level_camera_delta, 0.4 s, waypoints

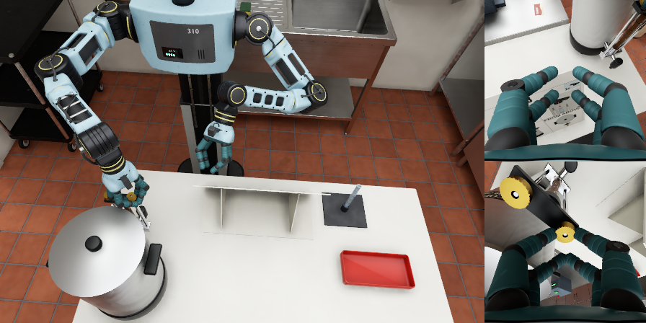R -278 785 411, 14 98 -15, 74 0 67, 17, tips 19 -17 130, 19 17 131, -19 6 127, -19 -4 127. L -74 784 523, -28 71 -65, -92 0 39, 17, tips 19 17 131, 19 -17 131, -19 -17 131, -19 17 131. Base. Camera 1984, 2 82 57, 100 -3 0

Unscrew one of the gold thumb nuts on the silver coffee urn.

R505499516500385500485t500523489i500464478m500477485r500522485 L500500500500501500501t500500500i500500500m500500500r500500500 B500500500
